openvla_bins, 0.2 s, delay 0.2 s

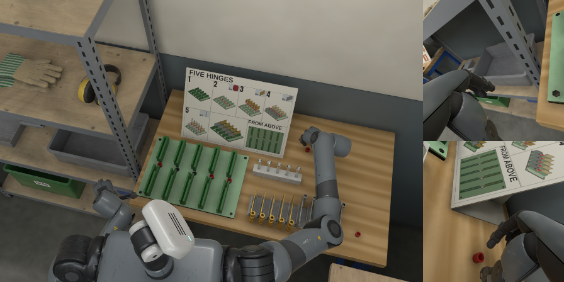R 385 20 1699, 18 33 93, -65 -67 36, 18, tips 16 22 124, 26 69 125, 6 44 75, -13 40 66. L -363 211 1604, 3 51 86, 48 75 -46, 96, tips 17 13 122, 29 -106 123, 6 -107 125, -18 -107 121. Base. Camera 1537, -3 -50 -86

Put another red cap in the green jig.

128 132 138 128 129 130 47 128 128 128 128 128 128 128 128 128 128 128 128 128 128 128 128 128 128 255 128 128 128 128 128 128 128 128 128 128 128 128 128 128 128
